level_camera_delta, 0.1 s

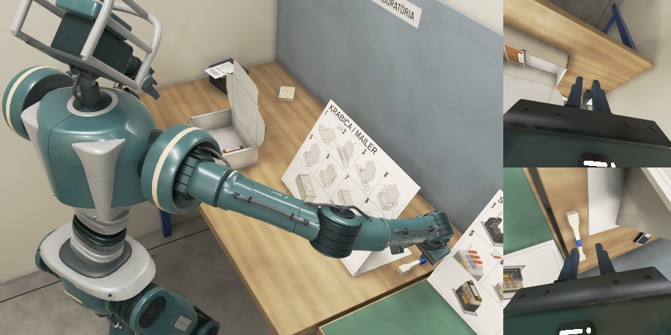R 441 1051 915, 12 87 48, -54 -35 76, 32. L -311 951 1483, 31 88 37, -66 -8 75, 18. Base. Camera 1136, 1 65 76, 100 -1 0

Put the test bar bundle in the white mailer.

R500522500 L500500500 B500500500
